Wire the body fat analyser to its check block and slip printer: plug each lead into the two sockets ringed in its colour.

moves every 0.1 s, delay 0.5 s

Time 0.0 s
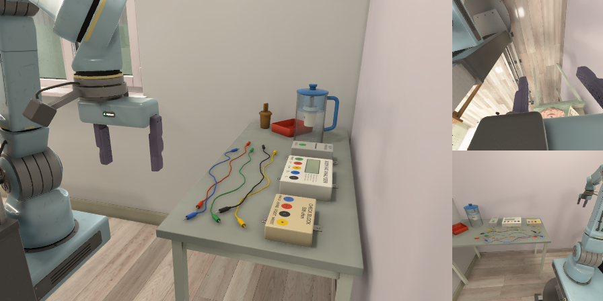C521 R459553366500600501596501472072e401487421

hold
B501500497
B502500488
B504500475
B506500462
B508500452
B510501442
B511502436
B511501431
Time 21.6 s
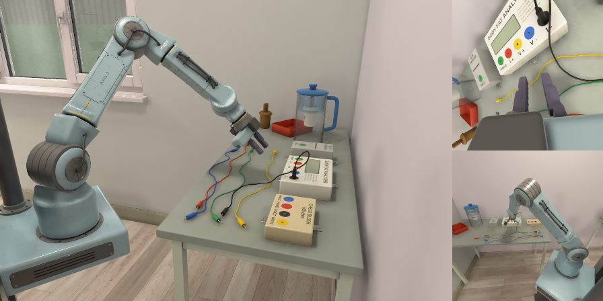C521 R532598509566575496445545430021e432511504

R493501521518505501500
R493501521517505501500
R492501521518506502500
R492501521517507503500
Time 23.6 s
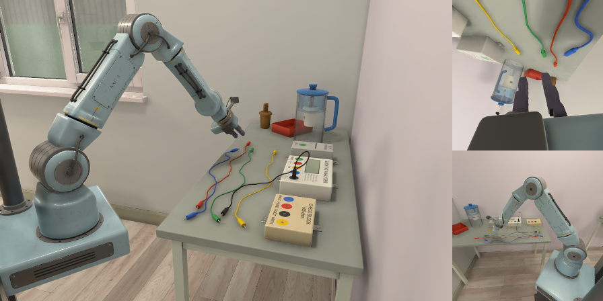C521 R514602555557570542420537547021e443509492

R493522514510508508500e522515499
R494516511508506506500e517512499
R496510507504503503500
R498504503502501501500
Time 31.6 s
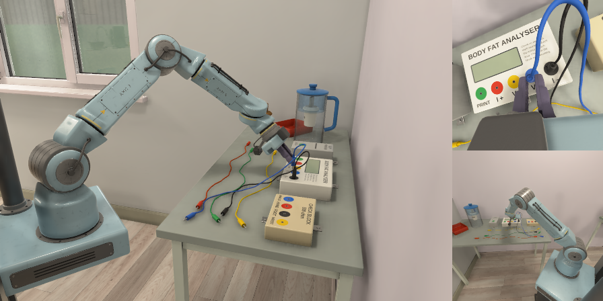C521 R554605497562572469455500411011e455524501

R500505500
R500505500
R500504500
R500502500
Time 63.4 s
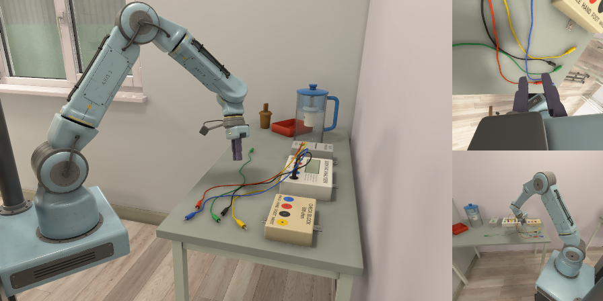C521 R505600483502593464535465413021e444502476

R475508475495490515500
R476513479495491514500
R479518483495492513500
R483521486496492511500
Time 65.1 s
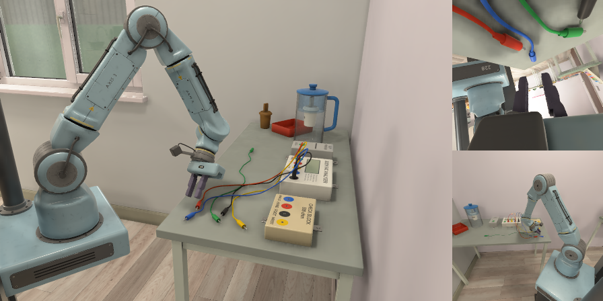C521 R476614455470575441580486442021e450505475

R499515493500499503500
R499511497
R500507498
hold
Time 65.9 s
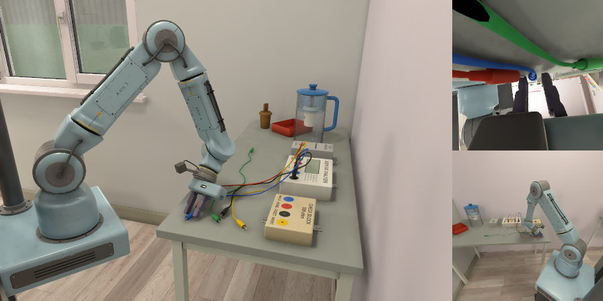C521 R474625448460571441582500443021e461514474

hold
hold
hold
hold
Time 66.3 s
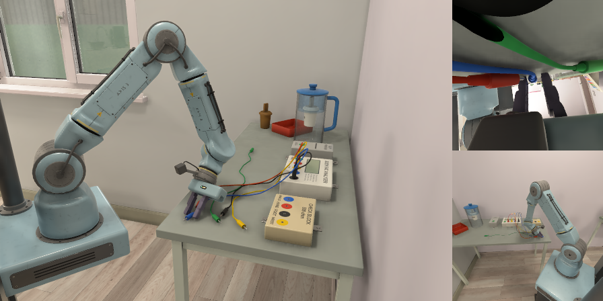C521 R474625448460571441582500443013e462514474

hold
R500494500501501498500
R501486501503502495500
R501474501505504491500
R504466501506505488500
R509469502507506486500
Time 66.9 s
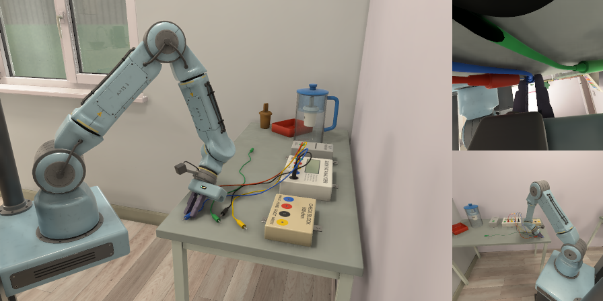C521 R474625448460571441582500443011e462514474

R516477504508507485500
R522486504508506484500
R525492504508506484500
R526496505508507484500
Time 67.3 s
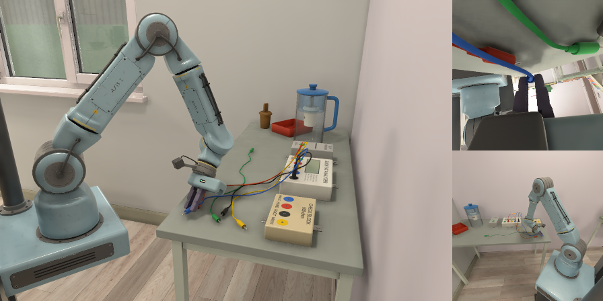C521 R475617449465577447580495440011e451504468

R527495505508507484500
R527494505508506484500
R527495505508506484500
R527495505509506483500
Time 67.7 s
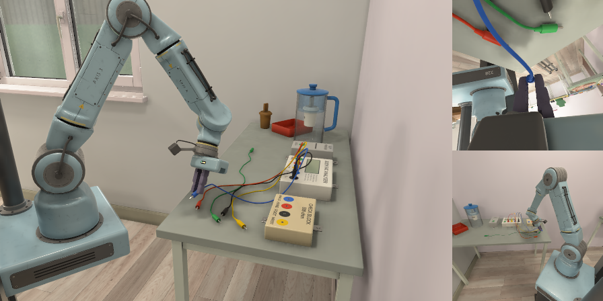C521 R483608451481589460571485431011e443497462

R527494504509506483500
R527493504508507484500
R527493505508507485500
R527493505508508484500
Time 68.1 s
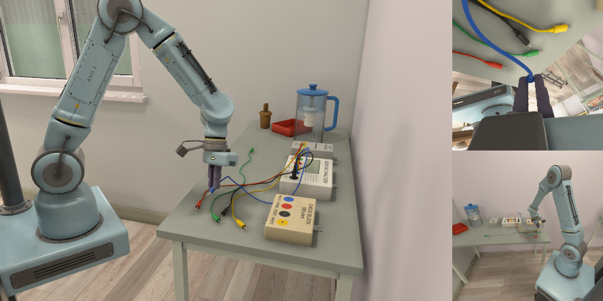C521 R495606453499596472559478422011e440496459

R526493504507509485500
R526494504507510486500
R527494504507511486500
R526493504507511487500
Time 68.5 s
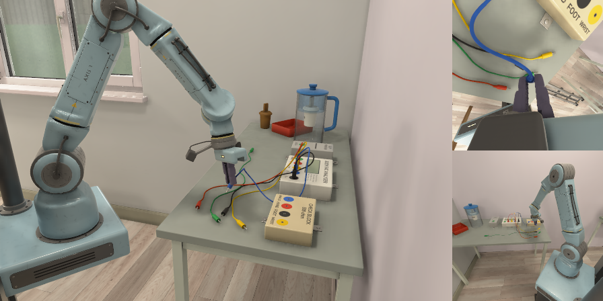C521 R507603455521596484545476414011e439495457

R526492504508512487500
R526494503508512487500
R525497503507511487500
R524505501506511488500
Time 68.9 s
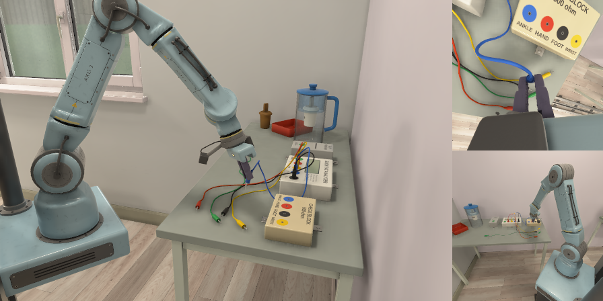C521 R519600457540591490526478406011e441496460

R522513499506510489500
R519520498505509490500
R515521497505508492500
R511517499504505494500
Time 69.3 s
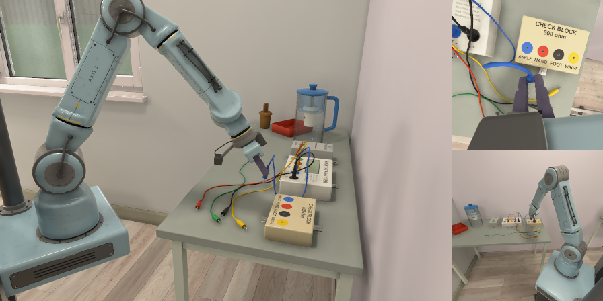C521 R530598459556583492505487401011e444499466

R507511498502503496500
hold
R500502500
hold
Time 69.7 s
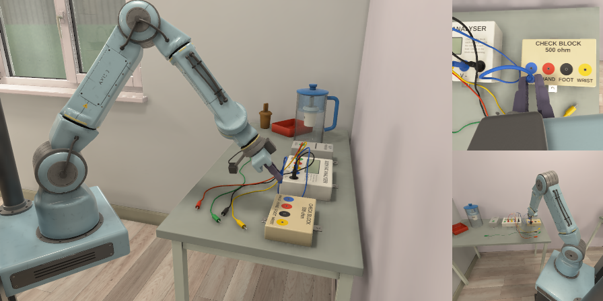C521 R539604458567574489489496401011e452507474

R500500500
hold
hold
hold
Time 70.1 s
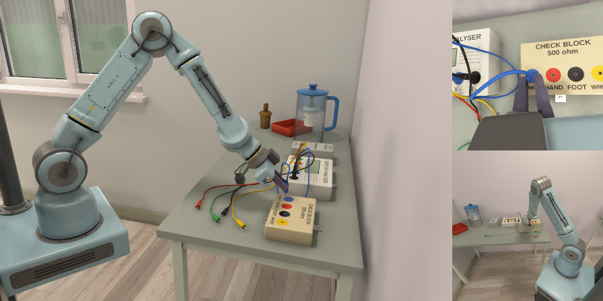C521 R542608458570571488484499401011e455509476

R503501499
R506502499
R506502499
R504501500
R502502499
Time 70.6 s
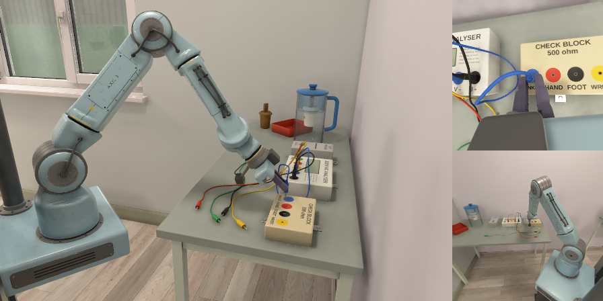C521 R542608458570571488484499401011e455509476

R500504499
R500505500
R500505500
R500504500
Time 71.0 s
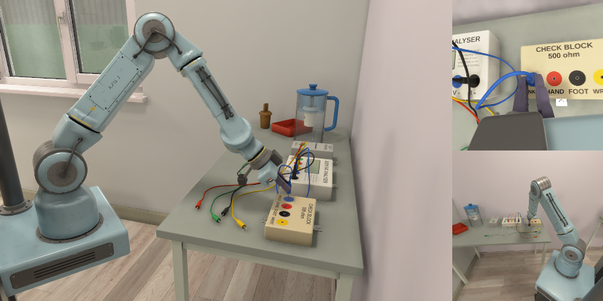C521 R544609457570571489484499401011e457510476

R500502500
hold
hold
R500506500
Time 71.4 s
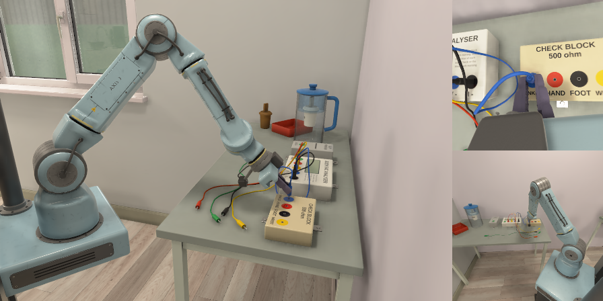C521 R544611457570571488484499401011e458511476

R500512500
R500515500
R500516500
R500517500
R501515500
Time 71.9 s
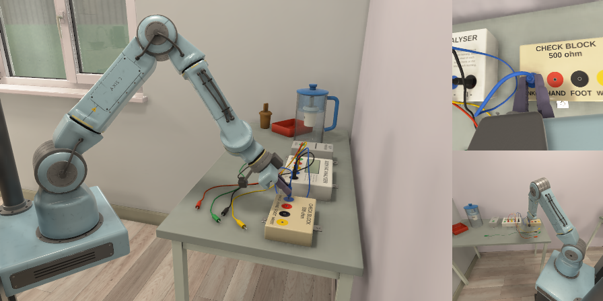C521 R544611457570570488484499401011e458512476

hold
R500513500
R500508500
R500503500
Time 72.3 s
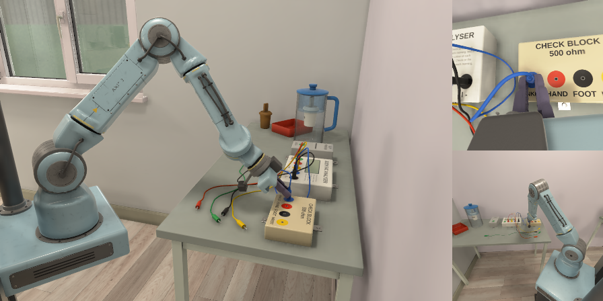C521 R544614457571569488484499401011e460514478

R500500500
R500498500
hold
hold
R500499500500500500510
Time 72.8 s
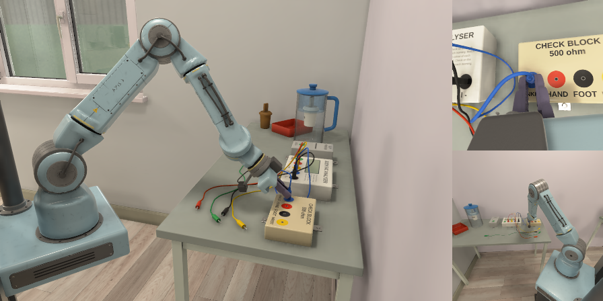C521 R544614457571569488484499401011e459513477

R500500500
R500500501
hold
hold
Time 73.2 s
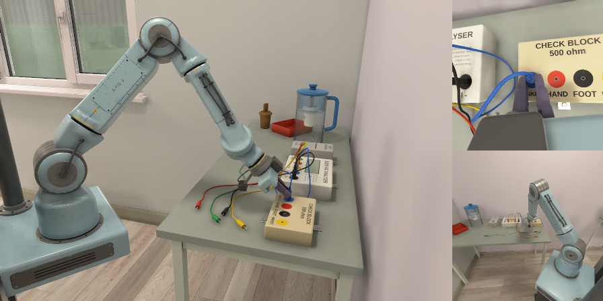C521 R544614457570571488484499401011e459513476

hold
R495496501499500501500
R488489503499499502500
R478479505498497503500
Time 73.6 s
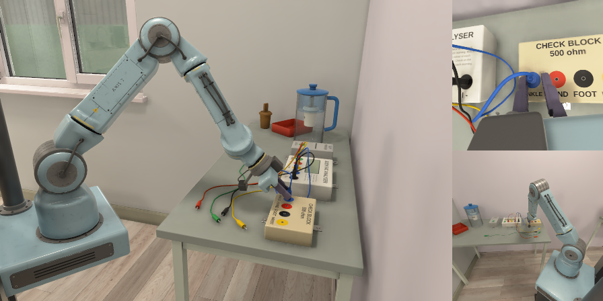C521 R544613457570571489484499401021e459513477

R471472506496496505500
R468471507495494507500
R468475506494493508500
R473486504493492510500
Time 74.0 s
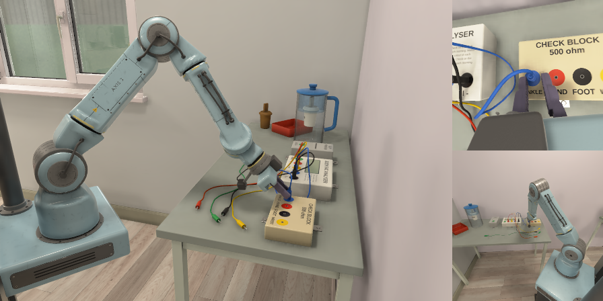C521 R542611458569572488485498401021e456511477

R478495505492490512500
R482500504491489512500
R483502504491489512500
R483503505491489513500
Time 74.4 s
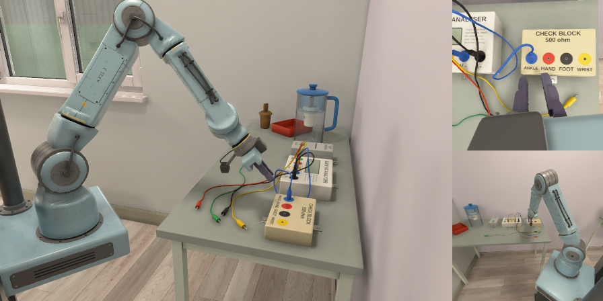C521 R528599460563577489494490401021e441500475

R483503503491489513500
R482503503491489513500
R483503503491490513500
R483502503491489513500
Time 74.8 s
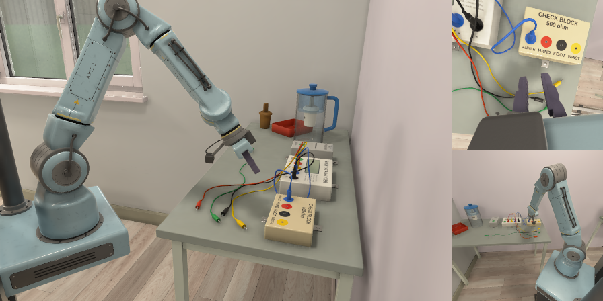C521 R519598463550585487513478403021e436497471

R482502504491489513500
R483502503491489512500
R483502503491489512500e502500500
R482502503491489513500
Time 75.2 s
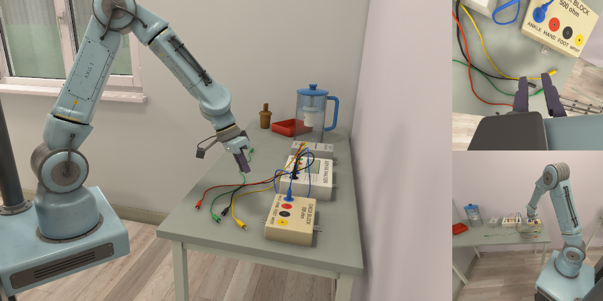C521 R512599464535592482534469411021e435496470

R482502503491489513500
R483502503491490513500
R483502502490490513500
R483502503491489512500
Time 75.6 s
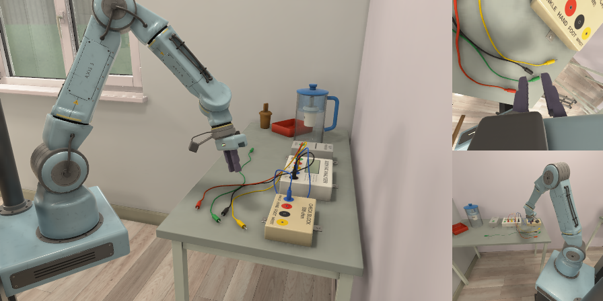C521 R504600465522594474554466423021e434495470

R483501503491489512500
R484501502491489513500
R484502503491489513500
R483503503491489513500
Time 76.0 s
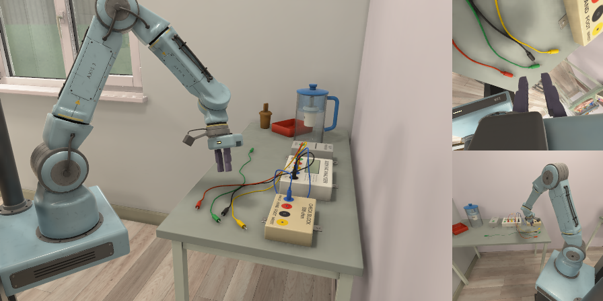C521 R496601466508592462572469439021e435496472

R483504502490489513500
R484510502491489512500
R485516502491490512500
R485522502491490512500
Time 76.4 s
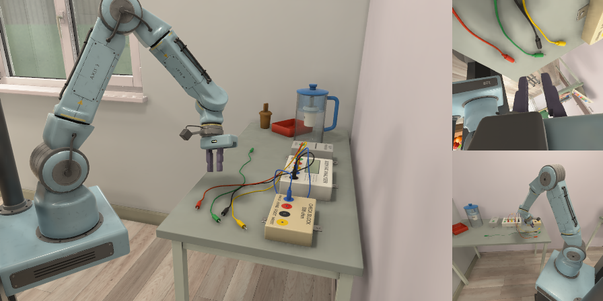C521 R489601467499587451587477456021e435497476

R488522502492491511500
R491517501495493508500
R494511501497496505500
R497505501499498502500
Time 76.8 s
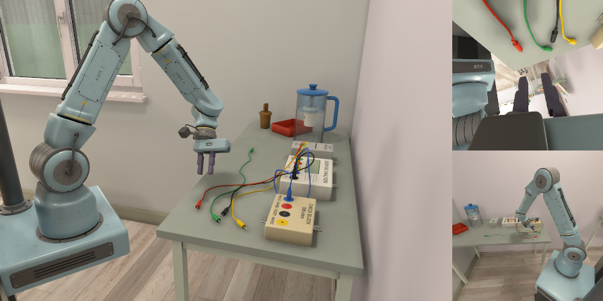C521 R481606468492578438596489474021e438501482

hold
R500500500
hold
hold
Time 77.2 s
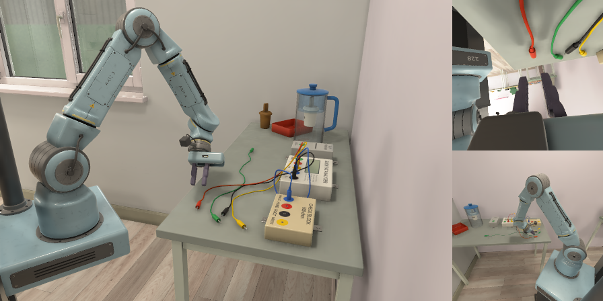C521 R477613468490571430599500485021e442507489

R501504497
R502509493
R502515489
R503519487500499500500
R503519489
R502516493
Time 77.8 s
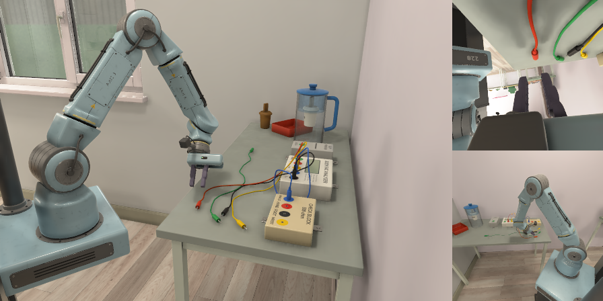C521 R477614469490571430599500486021e443507489

R501511497
R501507499
R500503500
hold
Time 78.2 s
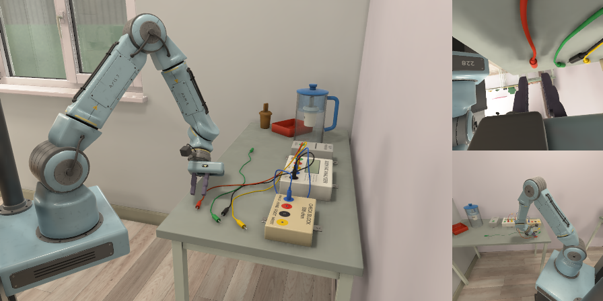C521 R478621464490571430599500487021e448512491

R500500500500500500479
hold
hold
hold
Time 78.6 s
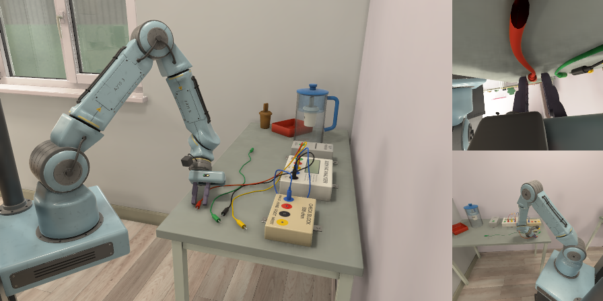C521 R479625462490571430599500487021e450514492

hold
hold
hold
hold
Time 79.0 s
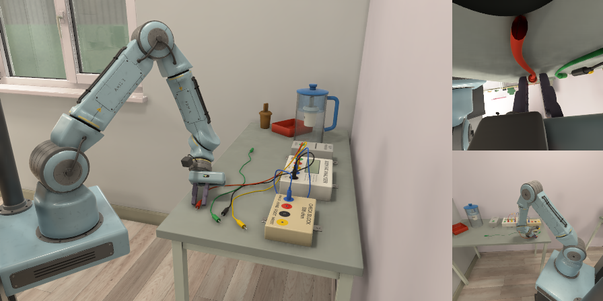C521 R478625462490571430599500487012e450514492

R500495500501501498500
R500488500502502497500
R500478500504505494500
R502471500506508492500
R505470499508509490500
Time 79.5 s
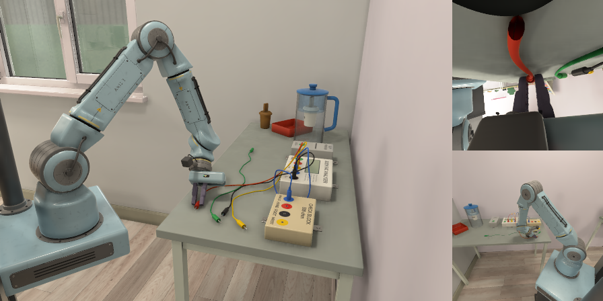C521 R479625462490571430599500486011e450514492

R509474498509510488500
R513482497509511488500
R517490495509511488500
R520494495509510488500
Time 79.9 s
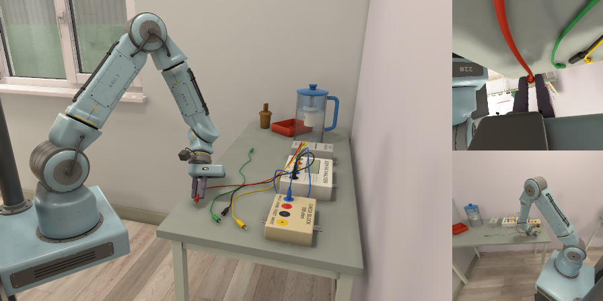C521 R479616463492576435598493479011e444506486

R520495495509510488500
R521495495510510487500
R520496494510510487500
R520496494509511488500
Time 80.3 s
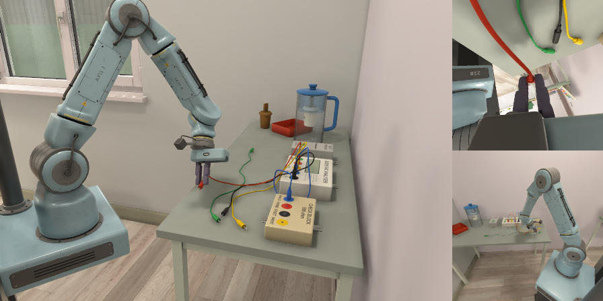C521 R485608461497585447590480462011e438499476

R520495495509511488500
R520494495510510487500
R520494494510510487500
R520495494509510488500
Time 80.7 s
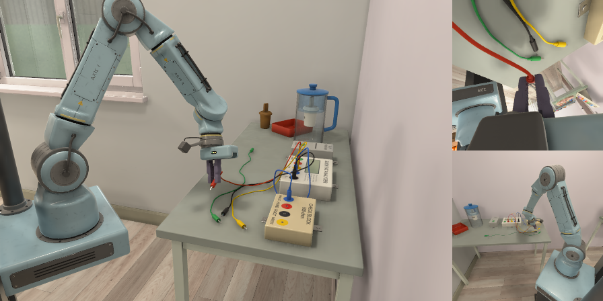C521 R494606459508592461576470443011e438497471

R521495494509511488500
R521494495509511487500
R520494494509510487500
R520494494509510488500
